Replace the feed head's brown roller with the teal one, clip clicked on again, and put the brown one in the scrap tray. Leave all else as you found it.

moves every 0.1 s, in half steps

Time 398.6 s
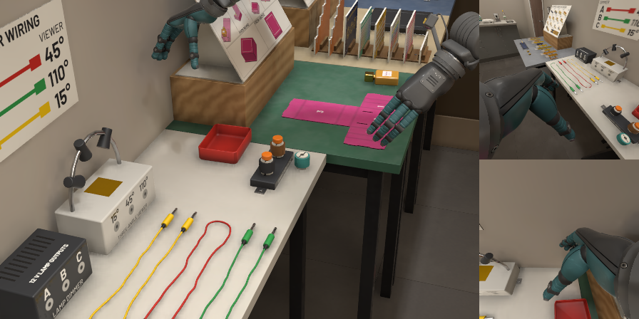C531 R458651606474589463421503561096t515488623i521606624m504606625r487607622e527624692 L567659542456584533555496583096t515512623i521394624m504394625r487393622e684627584

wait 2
Li501500500r500511501
Li502500500m501500500r500542494
Lm502500500r502564467
Lr503553448
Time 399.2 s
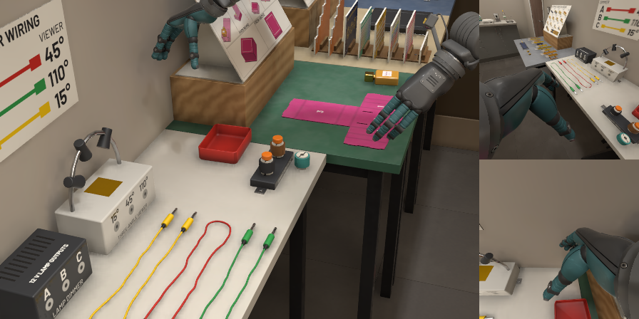C531 R458651606474589463421503561096t515488623i521606624m504606625r487607622e527624692 L567659542456584533555496583096t515512623i522395624m504394625r487420621e684627584

Li501500500r503526454
Lr501503475
Lr500500492
Lr500499496
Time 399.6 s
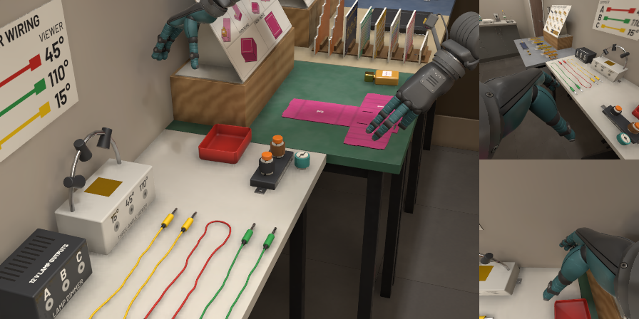C531 R458651606474589463421503561096t515488623i521606624m504606625r487607622e527624692 L567659542456584533555496583096t515512623i524395624m506394625r490460568e684627584

Lr500500498
Ri501500500r500489501
Ri502500500m501500500r500458494
Rm502500500r502436467
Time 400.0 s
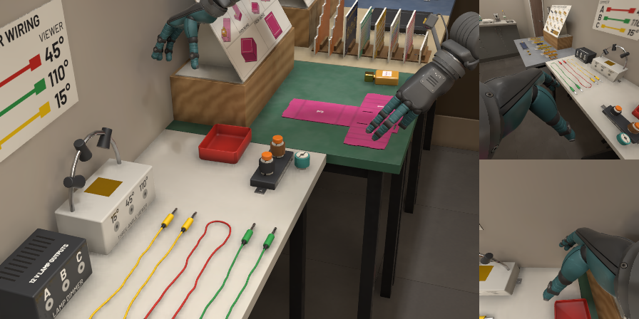C531 R458651606474589463421503561096t515488623i522605624m504606625r487579621e527624692 L567659542456584533555496583096t515512623i524395624m506394625r490460566e684627584

Rm502500500r503447447
Ri501500500r502475456
Rr501496477
Rr500499493
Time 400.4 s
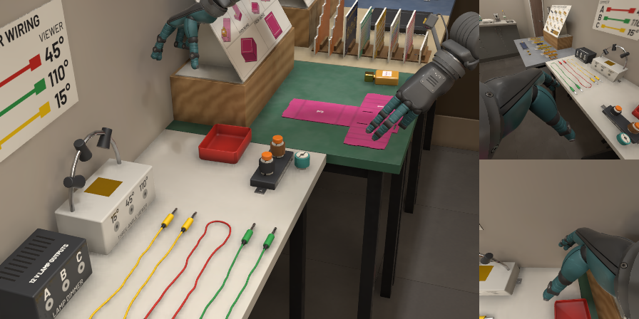C531 R458651606474589463421503561096t515488623i524605624m506606625r490540571e527624692 L567659542456584533555496583096t515512623i524395624m506394625r490460566e684627584

Rt500501500i500499500m500499500r500500495 Lt500499500i500501500m500501500
R509504496500498500500t500512501i500485501m500488500 L506508505t500488501i500515501m500512500
R523510491498494501500 L517518513500502503500
R547520483497488502500t500514501i500487500m500488500 L532536524502502506500t500486501i500513500m500512500
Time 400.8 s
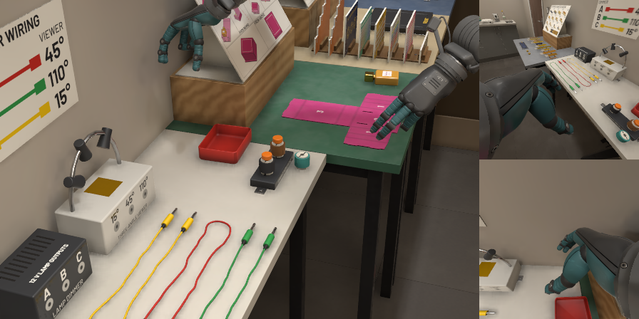C531 R462652605475589461419503559080t515499624i524592625m506596625r490540567e528624692 L570662543455583533556497583080t515501624i524408625m506404625r490460566e686626585

R567528473495484504500t500512500i500489500m500488500e525490521 L546552536503502508500t500488500i500511500m500512500
R582534467492480503500t500513500i500495500m500488500e524488522 L553560543501504509500t500487500i500512500m500512500
R589538462492478503500t500506500i500495500m500489500e524488522 L553560543501504509500t500487500i500512500m500512500
R592540463492478503500t500505500i500496500m500495500e525490517 L545550534502502506500t500489500i500505500m500511500
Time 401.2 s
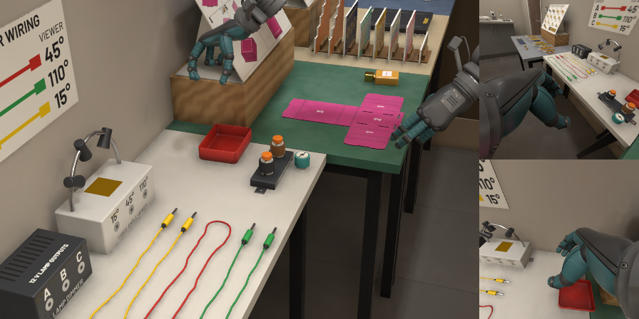C531 R480660597479586454411503546058t515510624i524584625m506582625r490540567e533622696 L581674552451580536558499581052t515487624i524422625m506418625r490460566e698621591

R592538463492476503500t500504500i500497500r500500499e521492512 L529534523501502504500t500497500i500504500m500505500
R591538461491476504500t501515499i500492500m500495499r500500497e519496509 L515518514t500498500m500505500
R591538461491476504500t500504500i500497500m500496500r500500499e514498502 L505506504t500499500m500502500
R593540462492476503500t500498500i500501500m501500500r500500501e513500498 Lt501488498i500506499m500506498r500500498
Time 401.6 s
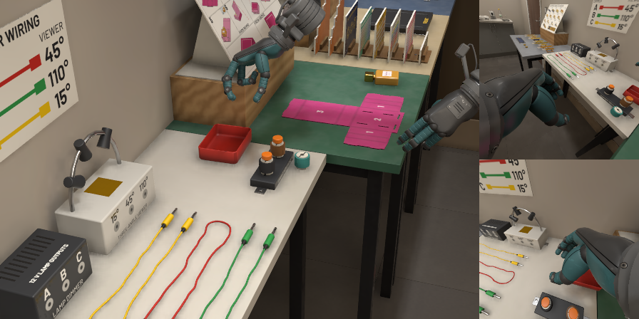C531 R500668588485583446404502529044t516519624i524578625m506578625r490540565e537621698 L584677555450579536559500581044t515483624i524424625m506424625r490460566e702619593

R592540463492478503500i500503500m500503500e512504493 Lt500495499i500503499m500503499r500500499
R587536464492478503500e512506489 L500500500t501488498i500506499m500506499r500500497
R581534465494478502500t500498500m500501500e502510486 Lt499505501i500497501m501497501r500500501
R563526471494484502500e489510485
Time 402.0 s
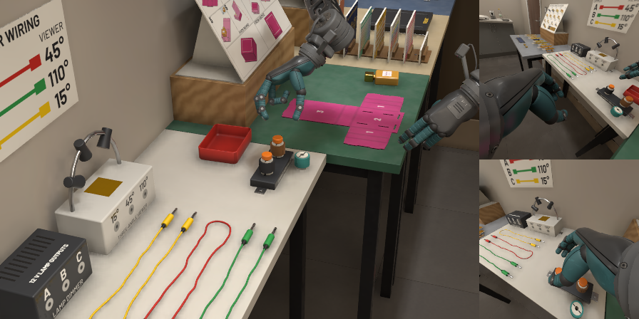C531 R518676580492580440401501514052t515513624i524581625m506581625r490540566e540623696 L584678555450579536559500581034t515476624i524428625m506427625r490460565e702619593

R541518482497490502500
R521510492498494501500 L500500500501500502500
R510504497
R502500499 L500500500
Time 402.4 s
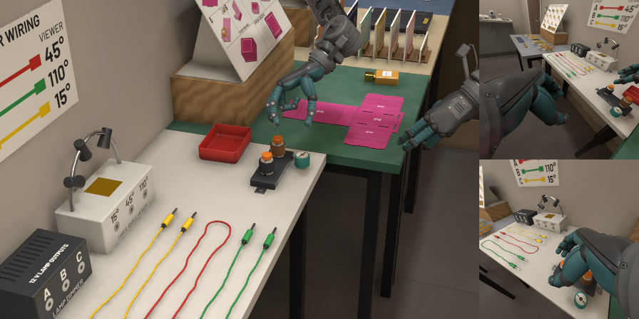C531 R523677579493579439401500511053t515513624i524581625m506581625r490540566e539624694 L584678555450579536559500581042t515481624i524425626m507424625r490460566e702619592

hold
hold
B501500498
B502500494
B504500488
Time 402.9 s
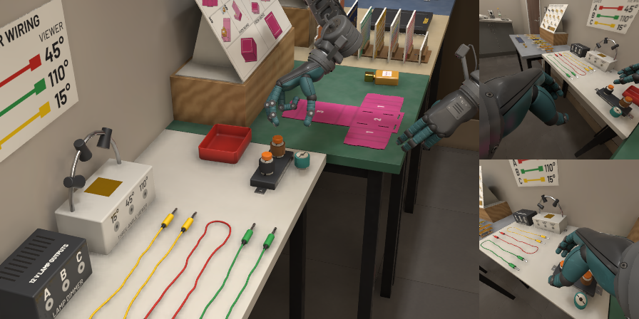C531 R522677579493579439401500511053t515513624i524581625m506581625r490540566e539624694 L583678555450579537559500581042t515481624i524425626m507424625r490460566e702619591

B507500482
B509500476
B512501470
B514501464
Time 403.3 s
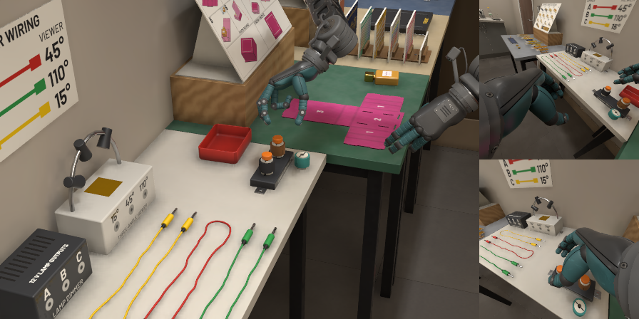C531 R517677581489579439402500518053t515513624i524581625m506581625r490540566e542624695 L576678552453579540565500576042t515481624i524425626m507424625r490460566e697619581

B517501459
B520502454
B523504449
B525505444
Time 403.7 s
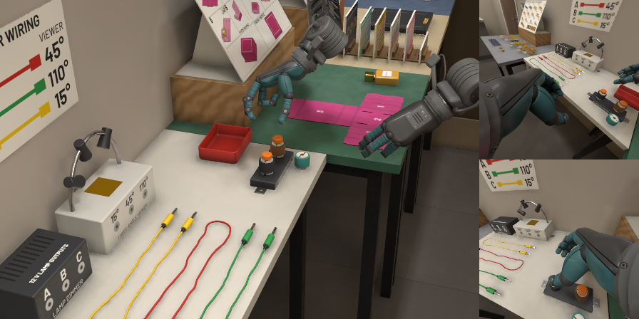C531 R507677584481579442405500531053t515513624i524581625m506581625r490540566e548624694 L562678548459579546574500567042t515481624i524425626m507424625r490460566e686619560

B528506439
B531508435
B533511431
B535514428
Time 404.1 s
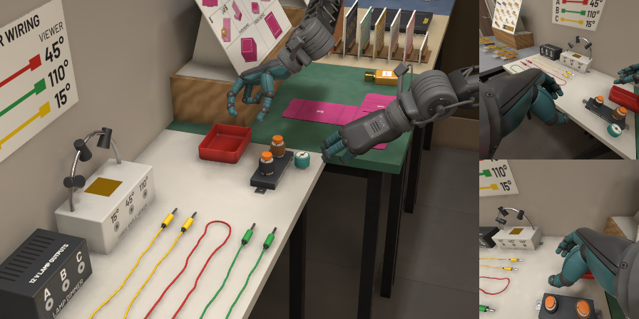C531 R496677589470579446413500549053t515513624i524581625m506581625r490540566e557624689 L543678543468579553586500551042t515481624i524425626m507424625r490460566e667619531

B537516425
B539519422
B539523419
B539527417
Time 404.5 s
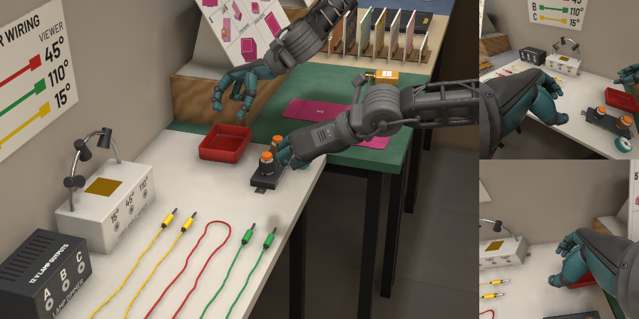C531 R488677594460579454425500566053t515513624i524581625m506581625r490540566e569624677 L524678539480579558594500533042t515481624i524425626m507424625r490460566e639619498

B539530416
B538533415
B537536414
B534539414
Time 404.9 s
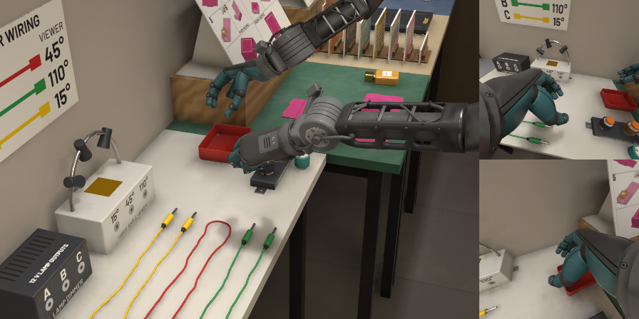C531 R482677598448579467446500584053t515513624i524581625m506581625r490540566e583624657 L502678536497579562600500505042t515481624i524425626m507424625r490460566e605619466

B531541414
B529542415
B526543415
B521543417
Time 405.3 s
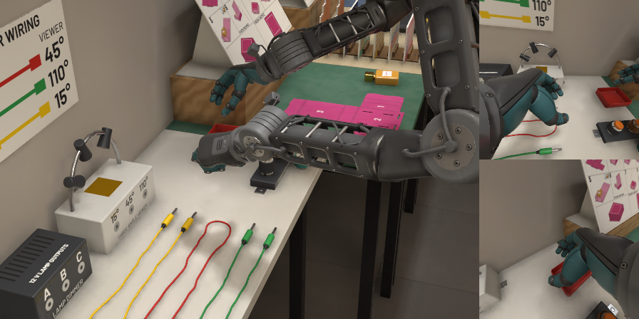C531 R483677601441579481470500595053t515513624i524581625m506581625r490540566e596624632 L486677535513579560598500479042t515481624i524425626m507424625r490460566e568619442

B518542419
B515541421
B511540423
B508538427
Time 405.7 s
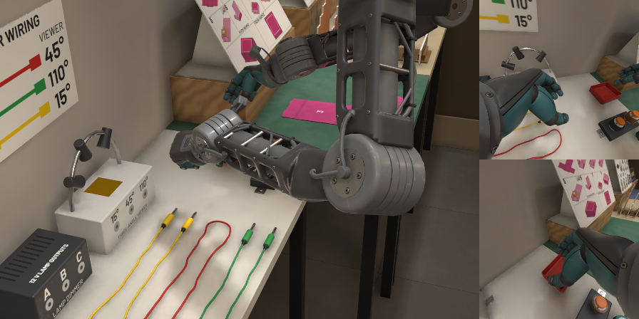C531 R489677601439579494490500600053t515513624i524581625m506581625r490540566e607624605 L478677537525579556591500459042t515481624i524425626m507424625r490460566e535619427

B506535430
B504533434
B502530438
B500527443
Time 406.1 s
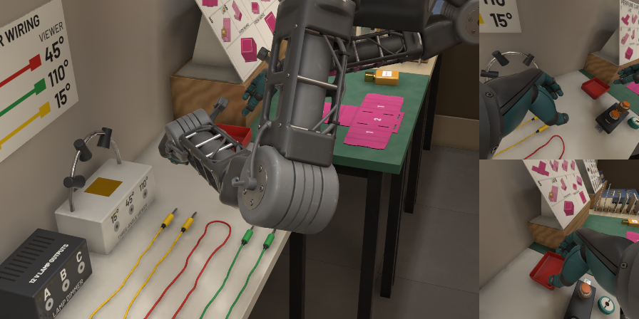C531 R500677600439579508513500599053t515513624i524581625m506581625r490540566e615624581 L474678540538579549579500439042t515481624i524425626m507424625r490460566e508619421

B499523447
B498520452
B498518457
B498515463
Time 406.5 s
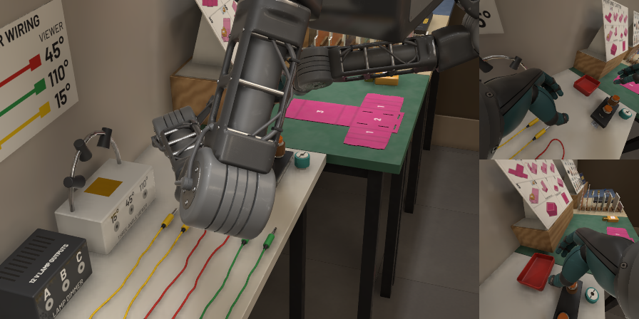C531 R509677599441579517528500596053t515513624i524581625m506581625r490540566e619624563 L475678544545579543569500428042t515481624i524425626m507424625r490460566e491619420

B497512468
B498510474
B499508480
B498505486
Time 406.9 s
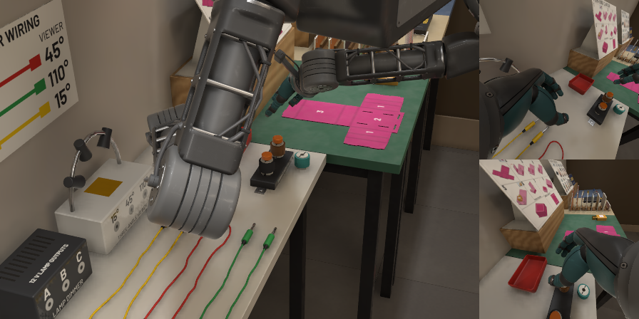C531 R514677598442579522536500593053t515513624i524581625m506581625r490540566e621624553 L475677546548579539563500423042t515481624i524425626m507424625r490460566e482619421

B499503492
hold
hold
hold
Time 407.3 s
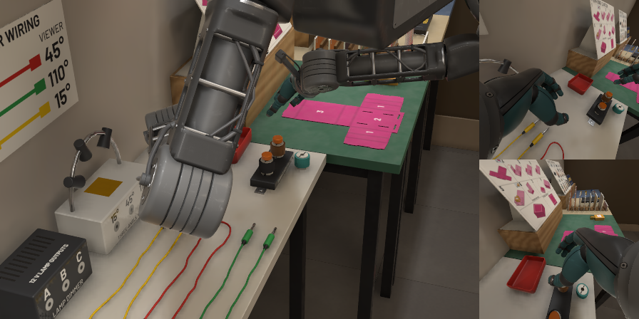C531 R515677598443579523537500593053t515513624i524581625m506581625r490540566e622624552 L475677546548579539562500422042t515481624i524425626m507424625r490460566e480619422

R512506503500496500500 L511502512498504504500
R524512510500490500500 L517502527497510510500
R543520518500482500500 L531502546496516515500
R555526522500474500500 L540504558494522519500
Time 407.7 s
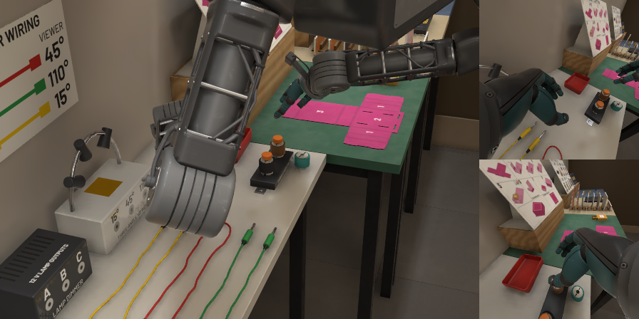C531 R520680600441579519530500595053t515513624i524581625m506581625r490540566e628620556 L479678551546582534557502418042t515481624i524425626m507424625r490460566e481622427

R566532526500470500500 L546504566492526523500
R569534527500470500500e565442572 L550504568493526525500
R559530524500474500500e549448563 L551504569493526525500
R546522519500480500500 L551506569492526526500
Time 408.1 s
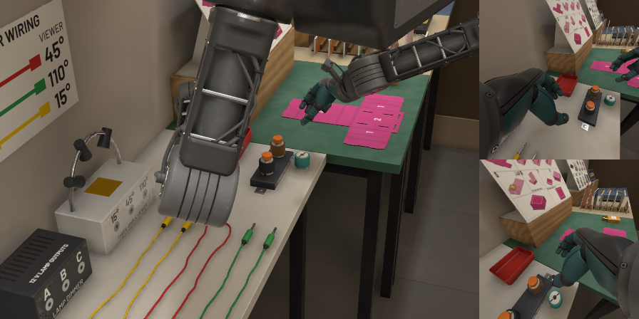C531 R533687605439579506509500600053t515513624i524581625m506581625r490540566e641609570 L489680565536591521539506408042t515481624i524425626m507424625r490460566e482629442

R531516512500486500500 L548504569492526526500
R522512506500490500500 L551504567492526523500
R514506505 L551506567492526523500
R508504504500496500500 L550506568493526525500
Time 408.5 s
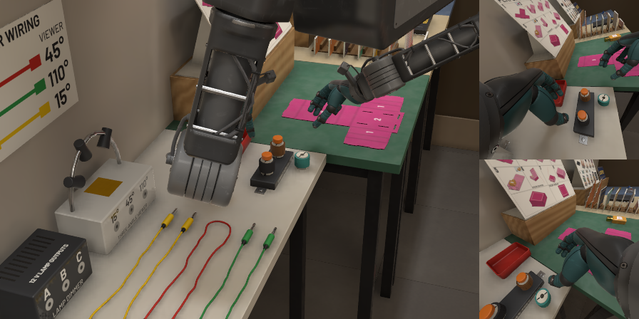C531 R538689606438579501501500600053t515513624i524581625m506581625r490540566e644604573 L500681579522597510519506402042t515481624i524425626m507424625r490460566e484633461

R507504502 L550506568493526525500
L550508565492526523500
R503500500 L544514557493522520500
L535520548496518518500
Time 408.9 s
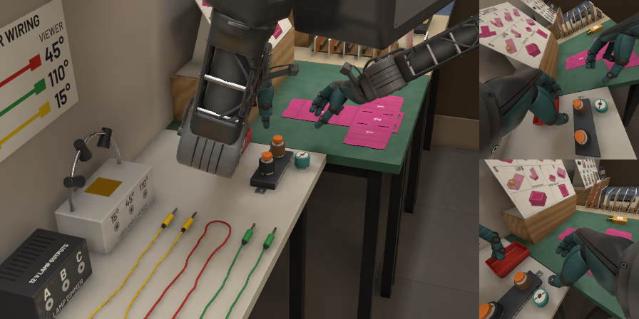C531 R539690607438579500500500600053t515513624i524581625m506581625r490540566e645604574 L509684593506600502500502400042t515481624i524425626m507424625r490460566e486633480

R500500500 L525522531497512512500
L515522517499508506500
L505518506
L501514502
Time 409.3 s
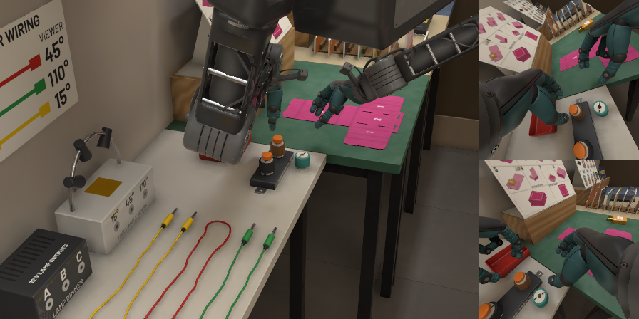C531 R539690607438579500500500600053t515513624i524581625m506581625r490540566e645604574 L513688597500600500493500400042t515481624i524425626m507424625r490460566e488632486

L501508502500500500500
L501506502
hold
hold
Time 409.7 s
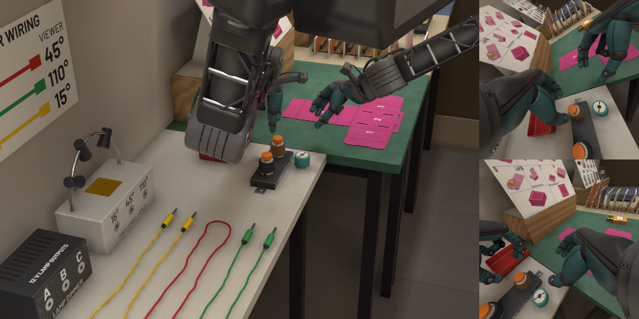C531 R539690607438579500500500600053t515513624i524581625m506581625r490540566e645604574 L513690598500600500493500400042t515481624i524425626m507424625r490460566e488632487

hold
L506512498
L509526496
L512534496
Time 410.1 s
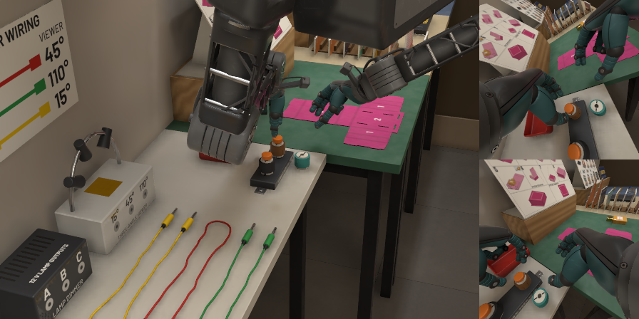C531 R539690607438579500500500600053t515513624i524581625m506581625r490540566e645604574 L514693597500600500493500400042t515481624i524425626m507424625r490460566e489632487

L510534497
L508530497
L503522498
L500514500
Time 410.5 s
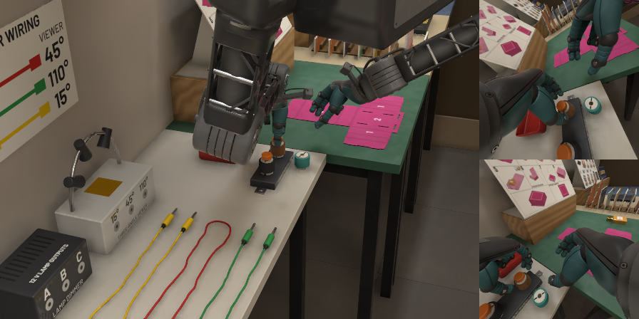C531 R539690607438579500500500600053t515513624i524581625m506581625r490540566e645604574 L516699597500600500493500400042t515481624i524425626m507424625r490460566e492632487

L500508500
L500506500
L500504500
hold
hold
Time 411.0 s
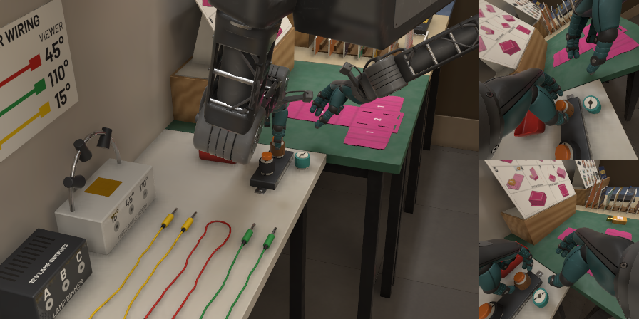C531 R539690607438579500500500600053t515513624i524581625m506581625r490540566e645604574 L516700597500600500493500400042t515481624i524425626m507424625r490460566e492632487

hold
Lt500487500i500513500m500512500
L497502500
Lt500488500i500513500m500512500
Lt500496500
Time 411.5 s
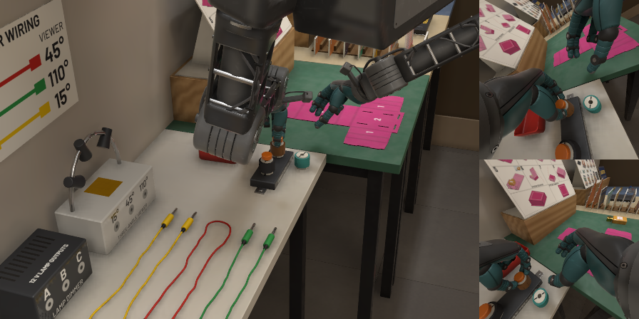C531 R539690607438579500500500600053t515513624i524581625m506581625r490540566e645604574 L516700596500600500493500400019t515471625i524437626m507436625r490460566e492632487

Lt501496499i500504499m499502499
Lt502482493i498509496m499508496r500500498
Lt503471488i498514494m499513494r500500497
L500498500t503475490i498512495m500511495
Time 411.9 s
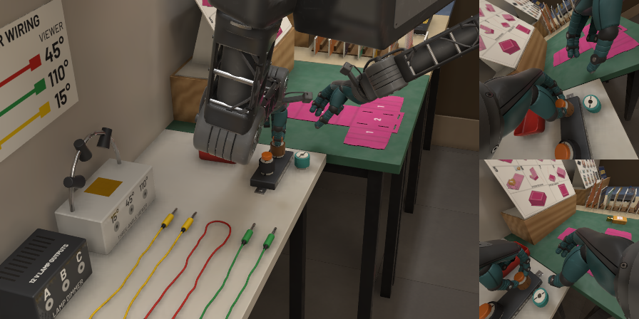C531 R539690607438579500500500600053t515513624i524581625m506581625r490540566e645604574 L516701596500600500493500400015t515468624i524440625m506437625r490460564e492632487

L500490500t502475490i498513495m500512495r500500497
L501482502r500500497
L501474502t502477491
L497472500t502478492i497512496r500500497
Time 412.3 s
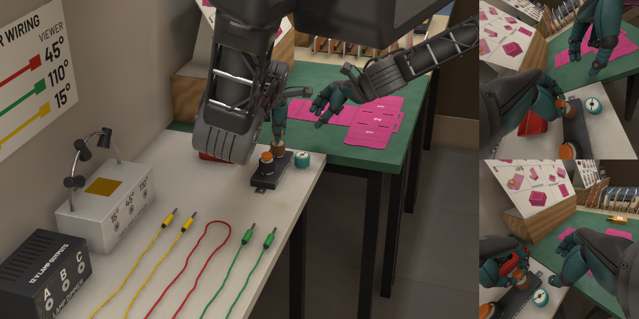C531 R539690607438579500500500600053t515513624i524581625m506581625r490540566e645604574 L516697597500600500493500400014t515467623i524440625m507437625r490460561e491632487

L492458499500498497500t502480492m499512495e482498496
R497500500 L482446499500496493500t502480493i498511496m499511495r500499497
R484504492499500498500 L459454498501490482500t502481494i498511497m499511496
R470508482 L436470497503484473500t502482494i498510497m499510496r500499498
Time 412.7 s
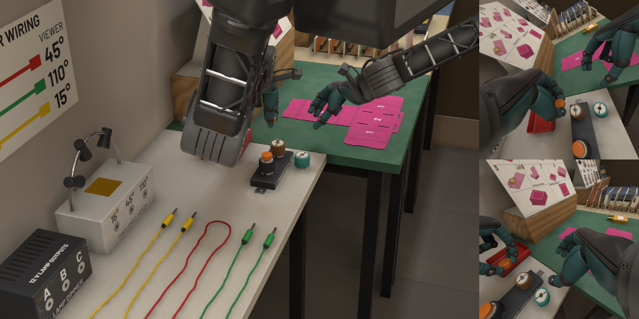C531 R538690606439579500500500600053t515513624i524581625m506581625r490540566e644605574 L510687596510600502499502400014t514468624i524440625m506437625r490459558e487632484

R450512472e470538490 L422480498505480469500r500499498
R439518468500500497500e459548485 L420486499504480468500t502483494m500509496
R440526472e453550483 L422488498505480466500t502484495i498509497r500499499
R443532477 L422488495506480468500m500508497
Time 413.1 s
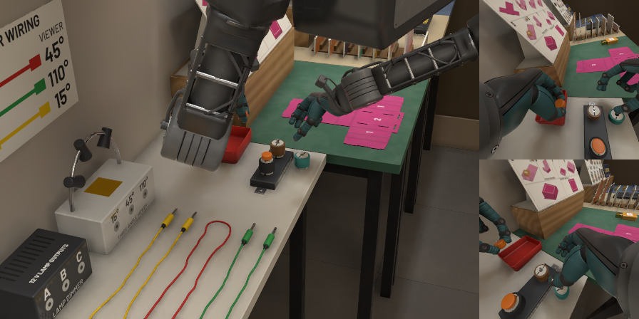C531 R525695600440580500500500600053t515513624i524581625m506581625r490540566e636614570 L493683596532594508515504401015t514468624i524440625m506437625r490458556e479631480

R454536484 L423488497505480469500
R464536492 L423488497504480468500
R473530497 L424488498505480469500
R482524499 L430490496504480472500
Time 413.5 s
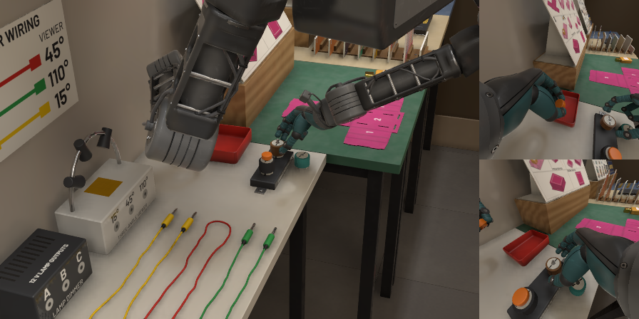C531 R518702598440580500500500600053t515513624i524581625m506581625r490540566e627621567 L478680596551584518530502405015t514468624i523440625m506437625r490457556e474629477

R488516501 L449494498503486478500
R493510500 L467496499504490485500
R496506501 L483498500
R500504500
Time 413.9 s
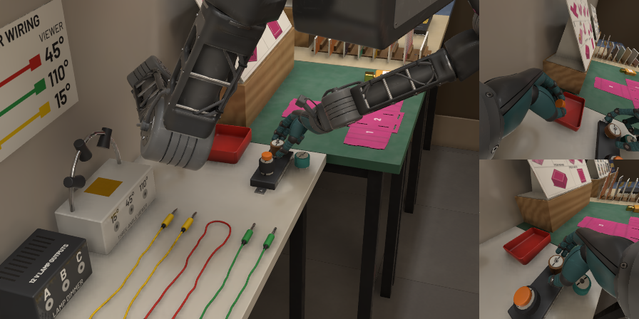C531 R516704598440580500500500600053t515513624i524581625m506581625r490540566e625623566 L472679596557579522536501407015t514468624i523440625m506437625r490457556e472628476

R500502500 L500500500500500500500
hold
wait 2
R498500501t500506500i500494500m500494500
R497498500t500512500i500488500m500488500
